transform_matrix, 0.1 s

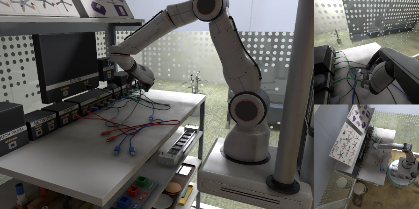R 626 -248 95, 44 -36 -82, -64 -77 0, 3, tips 25 49 154, 25 83 156, 9 64 89, -14 60 80, -31 59 72. Base. Camera 2 884 415, 39 -87 -30, -91 -41 -1
matrix: 0.634 -0.635 0.441 0.626 -0.522 -0.772 -0.363 -0.248 0.571 0.000 -0.821 0.095; gripper: 0.003; thumb: 0.025 0.049 0.154; index: 0.025 0.083 0.156; middle: 0.009 0.064 0.089; ring: -0.014 0.060 0.080; little: -0.031 0.059 0.072
base: 0.000 0.000 0.000

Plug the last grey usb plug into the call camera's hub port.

matrix: 0.655 -0.601 0.458 0.633 -0.489 -0.799 -0.350 -0.286 0.576 0.006 -0.817 0.106; gripper: 0.000; thumb: 0.025 0.056 0.151; index: 0.026 0.076 0.153; little: -0.030 0.059 0.072
